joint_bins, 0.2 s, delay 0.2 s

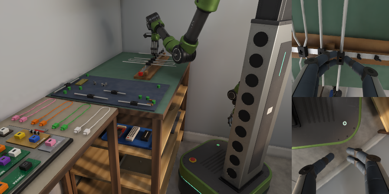R joints 0 -22 57 0 -69 0, 102 -221 415, 12 0 -99, 99 0 12, 30, tips 0 -24 146, 12 23 147, -12 23 147. L joints -6 19 102 28 -92 140, 588 116 886, 0 1 -100, 58 -81 -1, 13, tips 0 16 145, 12 -15 146, -12 -15 146. Torso joints 566. Base. Camera -591 1076 1260, 73 -54 -42, -60 -80 0

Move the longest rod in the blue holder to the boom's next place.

128 128 128 128 128 128 61 128 128 128 128 128 128 128 128 128 128 127 126 128 131 126 1 128 128 128 128 128 128 128 128 128 128 128 128 128
